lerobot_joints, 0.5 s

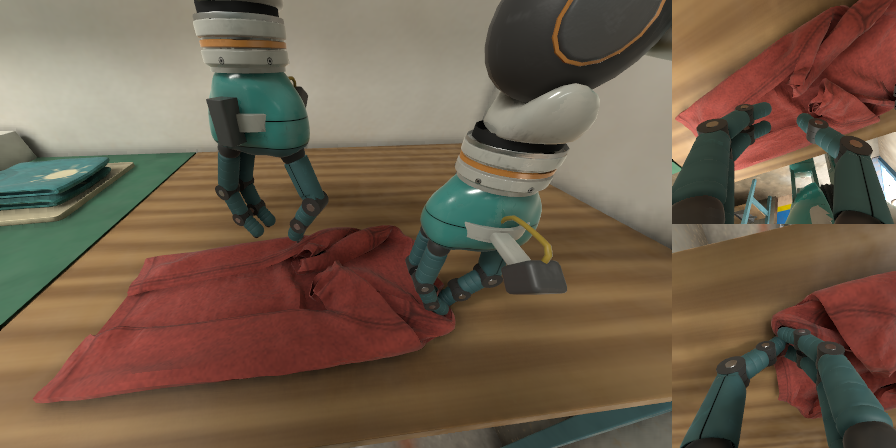R joints 81 40 -83 108 76 -78 -16, 373 -57 30, 0 0 -100, -22 97 0, 0, tips 0 -7 146, 12 1 147, -12 4 148. L joints 81 56 -76 118 -96 83 -18, 375 137 96, -1 1 -100, -14 -99 -1, 28, tips 0 23 145, 12 -22 147, -12 -22 146. Torso joints 483. Base. Head 14 37. Camera 192 21 252, 77 20 -61, 25 -97 0
{"right_j1.pos": 80.7, "right_j2.pos": 40.0, "right_j3.pos": -83.3, "right_j4.pos": 108.5, "right_j5.pos": 76.4, "right_j6.pos": -77.8, "right_j7.pos": -16.5, "right_grip.pos": 0, "right_thumb_x.pos": 0.0, "right_thumb_y.pos": -6.5, "right_thumb_z.pos": 146.2, "right_index_x.pos": 11.5, "right_index_y.pos": 1.2, "right_index_z.pos": 146.9, "right_middle_x.pos": -11.5, "right_middle_y.pos": 4.3, "right_middle_z.pos": 147.7, "left_j1.pos": 80.9, "left_j2.pos": 55.8, "left_j3.pos": -76.0, "left_j4.pos": 118.3, "left_j5.pos": -96.5, "left_j6.pos": 82.8, "left_j7.pos": -18.3, "left_grip.pos": 22, "left_thumb_x.pos": 0.0, "left_thumb_y.pos": 23.1, "left_thumb_z.pos": 145.4, "left_index_x.pos": 11.5, "left_index_y.pos": -21.8, "left_index_z.pos": 146.7, "left_middle_x.pos": -11.5, "left_middle_y.pos": -22.0, "left_middle_z.pos": 146.3, "t1.pos": 483.1, "forward.pos": 0.0, "left.pos": 0.0, "turn_left.pos": 0.0, "pan.pos": 14.3, "tilt.pos": 37.3}

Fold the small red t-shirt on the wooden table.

{"right_j1.pos": 80.4, "right_j2.pos": 39.9, "right_j3.pos": -83.6, "right_j4.pos": 108.4, "right_j5.pos": 75.9, "right_j6.pos": -77.5, "right_j7.pos": -16.5, "right_grip.pos": 0, "right_thumb_x.pos": 0.0, "right_thumb_y.pos": 22.1, "right_thumb_z.pos": 128.1, "right_index_x.pos": 11.5, "right_index_y.pos": -20.6, "right_index_z.pos": 134.0, "right_middle_x.pos": -11.5, "right_middle_y.pos": -19.9, "right_middle_z.pos": 134.1, "left_j1.pos": 81.4, "left_j2.pos": 47.6, "left_j3.pos": -77.5, "left_j4.pos": 115.3, "left_j5.pos": -99.0, "left_j6.pos": 82.8, "left_j7.pos": -21.0, "left_grip.pos": 22, "left_thumb_x.pos": 0.0, "left_thumb_y.pos": 23.0, "left_thumb_z.pos": 145.5, "left_index_x.pos": 11.5, "left_index_y.pos": -21.7, "left_index_z.pos": 146.8, "left_middle_x.pos": -11.5, "left_middle_y.pos": -22.4, "left_middle_z.pos": 146.4, "t1.pos": 483.1, "forward.pos": -0.1, "left.pos": 0.2, "turn_left.pos": 0.0, "pan.pos": 14.2, "tilt.pos": 37.3}
